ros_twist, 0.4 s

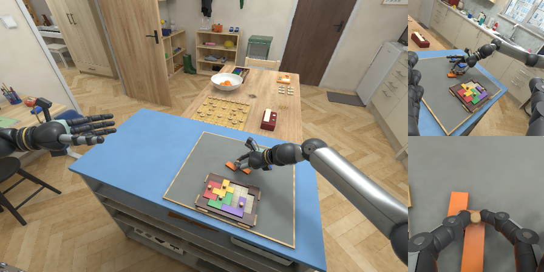R 676 11 899, 29 66 -69, 93 -36 4, 7, tips 0 -14 144, 23 97 134, 0 11 146, -23 97 134. L 422 383 1195, 53 -85 -7, -78 -51 35, 126, tips 0 76 145, 23 -74 147, 0 -74 147, -23 -74 147. Camera 136 24 1493, 73 20 -65, 26 -96 0

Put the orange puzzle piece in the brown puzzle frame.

right_twist: {linear: {x: 0.000, y: -0.001, z: 0.043}, angular: {x: 0.00, y: 0.00, z: 0.00}}
right_gripper: {position: 0.000}
right_thumb: {thumb_x: 0.000, thumb_y: 0.003, thumb_z: -0.002}
right_index: {index_x: 0.000, index_y: -0.020, index_z: 0.012}
right_middle: {middle_x: 0.000, middle_y: -0.003, middle_z: 0.000}
right_ring: {ring_x: 0.000, ring_y: -0.020, ring_z: 0.012}
left_twist: {linear: {x: 0.000, y: 0.000, z: 0.000}, angular: {x: 0.00, y: 0.00, z: 0.00}}
left_gripper: {position: 0.126}
left_thumb: {thumb_x: 0.000, thumb_y: 0.000, thumb_z: 0.000}
left_index: {index_x: 0.000, index_y: 0.000, index_z: 0.000}
left_middle: {middle_x: 0.000, middle_y: 0.000, middle_z: 0.000}
left_ring: {ring_x: 0.000, ring_y: 0.000, ring_z: 0.000}
